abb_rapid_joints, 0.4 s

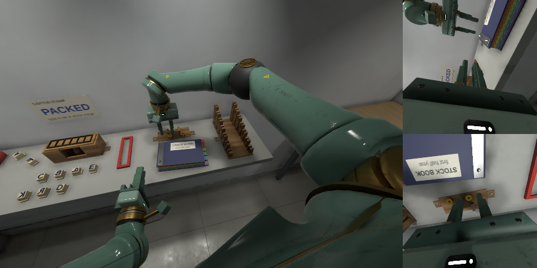R joints 96 22 -105 63 -110 90 -148, 595 -174 64, -1 1 -100, 32 95 1, 32. L joints 55 26 -101 117 111 86 -21, 446 -20 83, 90 -42 -10, -9 4 -100, 12. Torso joints 336. Base. Head -33 46. Camera 134 -45 514, 58 -38 -72, -55 -83 0
T_ROB_R: MoveAbsJ [95.7,22.1,-105.2,62.9,-109.7,90.0,-147.8], vmax, fine, tool0;
T_ROB_R: g_MoveTo 32.0;
T_ROB_L: MoveAbsJ [54.5,25.8,-100.6,117.2,111.5,86.1,-20.6], vmax, fine, tool0;
T_ROB_L: g_MoveTo 12.1;
Set_torso [336.2];
Set_base [0.0,0.0,0.0];
Set_head [-33.5,45.8];

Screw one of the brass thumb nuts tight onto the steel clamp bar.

T_ROB_R: MoveAbsJ [93.1,20.0,-105.4,55.1,-108.6,88.4,-154.7], vmax, fine, tool0;
Set_base [0.0,0.1,0.0];
